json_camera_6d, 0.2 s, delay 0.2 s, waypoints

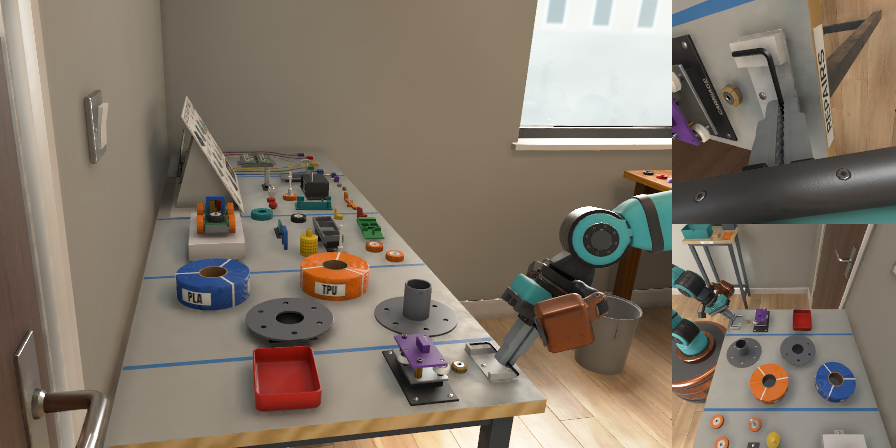R 262 205 894, -52 83 17, 82 45 35, 3. Base. Camera 494, 4 -95 -32
{"arm": {"position": [0.262, 0.205, 0.894], "rotation": [-0.218, -0.325, 0.920, 0.823, 0.445, 0.352], "gripper": 0.003}, "base": [0.000, 0.000, 0.000]}

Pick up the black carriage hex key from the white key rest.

{"arm": {"position": [0.264, 0.197, 0.891], "rotation": [-0.217, -0.325, 0.920, 0.823, 0.445, 0.352], "gripper": 0.000}, "base": [0.000, 0.000, 0.000]}
